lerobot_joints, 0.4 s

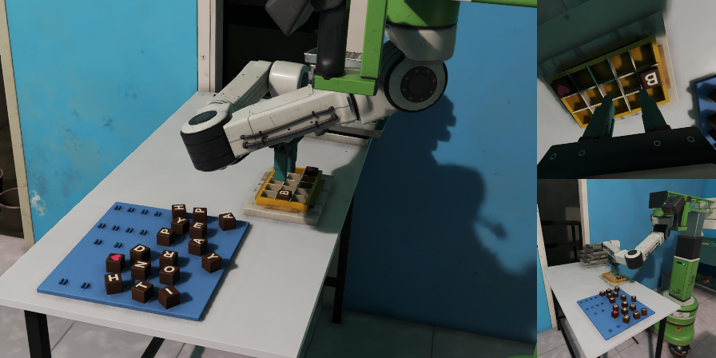R joints -22 69 95 120 -69 -96 -87, 590 -226 81, 0 -1 -100, 18 98 -1, 40. Torso joints 387. Base. Camera 289 1256 811, 20 -87 -45, -97 -24 4
{"j1.pos": -22.4, "j2.pos": 68.9, "j3.pos": 95.1, "j4.pos": 120.4, "j5.pos": -69.2, "j6.pos": -96.1, "j7.pos": -87.5, "grip.pos": 43, "t1.pos": 387.5, "forward.pos": 0.0, "left.pos": 0.0, "turn_left.pos": 0.0}

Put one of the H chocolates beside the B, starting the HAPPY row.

{"j1.pos": -42.9, "j2.pos": 74.5, "j3.pos": 99.2, "j4.pos": 121.9, "j5.pos": -72.2, "j6.pos": -90.5, "j7.pos": -58.7, "grip.pos": 43, "t1.pos": 387.4, "forward.pos": -0.1, "left.pos": 0.0, "turn_left.pos": 0.0}
